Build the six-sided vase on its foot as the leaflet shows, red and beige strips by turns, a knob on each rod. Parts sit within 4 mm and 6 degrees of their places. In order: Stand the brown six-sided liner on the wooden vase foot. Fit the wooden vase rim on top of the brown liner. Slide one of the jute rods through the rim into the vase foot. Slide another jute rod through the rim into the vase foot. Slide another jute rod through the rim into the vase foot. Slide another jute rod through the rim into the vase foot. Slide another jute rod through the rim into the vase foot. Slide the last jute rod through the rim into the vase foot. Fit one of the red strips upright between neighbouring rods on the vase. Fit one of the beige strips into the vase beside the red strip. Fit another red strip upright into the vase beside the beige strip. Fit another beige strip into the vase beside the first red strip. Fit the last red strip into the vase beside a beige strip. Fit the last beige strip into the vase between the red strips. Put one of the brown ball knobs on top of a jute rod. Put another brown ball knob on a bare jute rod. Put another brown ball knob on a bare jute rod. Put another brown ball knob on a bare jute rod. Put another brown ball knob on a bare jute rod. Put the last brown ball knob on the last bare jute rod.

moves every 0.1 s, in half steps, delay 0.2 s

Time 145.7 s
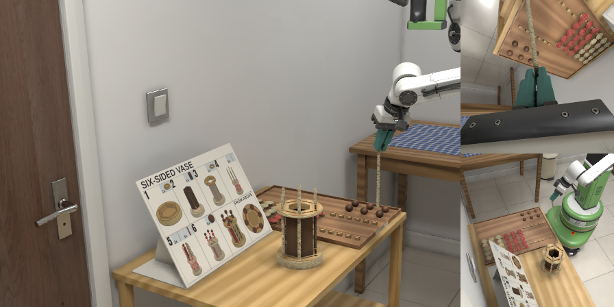C516 R600621686478589541404488475008e692556638

R520456477530486496500
R515466482524490496500
R509478489514494497500
R504488494508496499500
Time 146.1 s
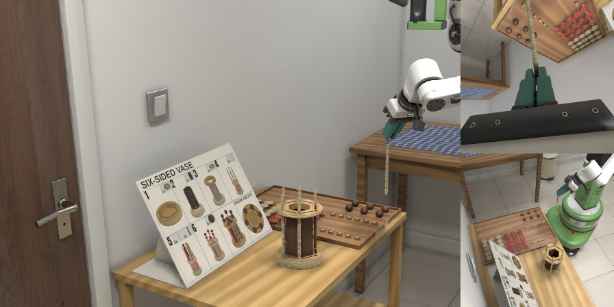C516 R604612681475579556407496464008e701559641

R503494497
R501498497502500499500
R500500500502500499500
hold
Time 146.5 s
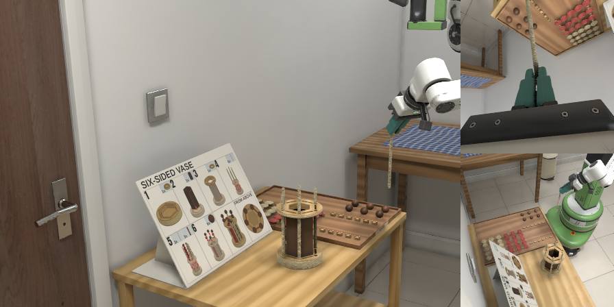C516 R605609679473574561408499460008e703561642

hold
hold
B500502500
B501508501
B501516502
